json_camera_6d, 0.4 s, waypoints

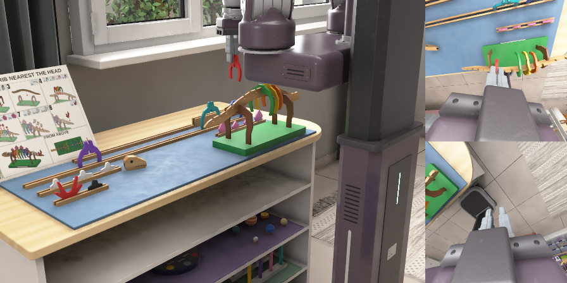R 501 -292 1721, 2 95 31, 95 -11 29, 16. L 61 -259 1620, -2 96 29, 90 -11 43, 5. Base. Camera 1280, -2 -95 -31
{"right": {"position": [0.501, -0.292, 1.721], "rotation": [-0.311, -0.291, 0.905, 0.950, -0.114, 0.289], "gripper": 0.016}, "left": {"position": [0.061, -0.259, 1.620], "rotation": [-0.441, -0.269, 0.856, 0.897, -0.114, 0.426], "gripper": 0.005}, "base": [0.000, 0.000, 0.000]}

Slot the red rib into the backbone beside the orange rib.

{"right": {"position": [0.501, -0.292, 1.721], "rotation": [-0.310, -0.290, 0.905, 0.950, -0.113, 0.290], "gripper": 0.016}, "left": {"position": [0.179, -0.270, 1.693], "rotation": [-0.682, -0.208, 0.701, 0.731, -0.217, 0.647], "gripper": 0.000}, "base": [0.000, 0.000, 0.000]}
